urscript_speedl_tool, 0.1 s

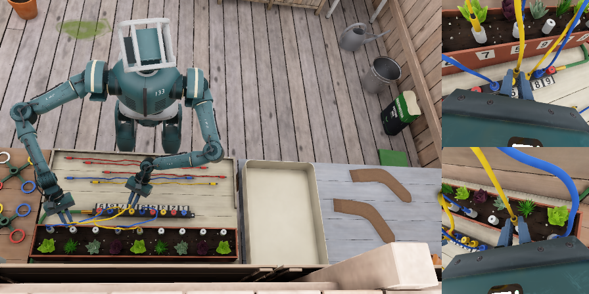R -392 1568 404, 37 68 -63, -86 1 -50, 12. L -153 1642 524, -31 69 -65, -90 0 44, 12. Base. Camera 1775, 14 88 46, 99 -16 0

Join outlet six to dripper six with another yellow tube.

speedl(in_tool([-0.041, 0.000, 0.038, 0.01, 0.16, 0.01]), a=5) # right
rq_move(255) # right
speedl(in_tool([-0.066, -0.002, 0.055, -0.01, 0.13, -0.02]), a=5) # left
rq_move(255) # left
set_base([0.000, 0.000, 0.00])
